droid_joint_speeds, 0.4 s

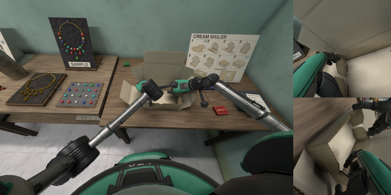R joints 14 56 -22 111 66 -53 -66, 480 -249 40, 46 -18 -87, 15 98 -12, 28, tips 16 16 109, 16 75 108, 7 44 70, -10 40 63, -21 39 56. L joints 31 2 -54 103 -16 -97 60, 456 -54 73, 8 0 -100, -98 -18 -8, 96, tips 16 21 119, 21 -113 120, 4 -115 121, -12 -114 117, -28 -112 97. Torso joints 262. Base. Head -7 49. Camera 120 -9 525, 57 -8 -82, -12 -99 1

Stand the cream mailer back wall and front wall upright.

[0.06, 0.00, -0.01, 0.00, 0.01, -0.08, 0.02, 0.69, 0.000, 0.003, -0.005, 0.000, 0.000, 0.000, -0.001, -0.002, 0.004, 0.000, 0.000, 0.002, -0.001, -0.001, 0.006, 0.00, 0.00, 0.00, 0.00, 0.00, 0.00, 0.00, 0.00, 0.000, 0.000, 0.000, 0.000, 0.000, 0.000, -0.003, 0.002, -0.002, 0.000, 0.000, 0.000, 0.000, 0.000, 0.000, 0.000, 0.000, 0.000, 0.000, 0.00, 0.00]
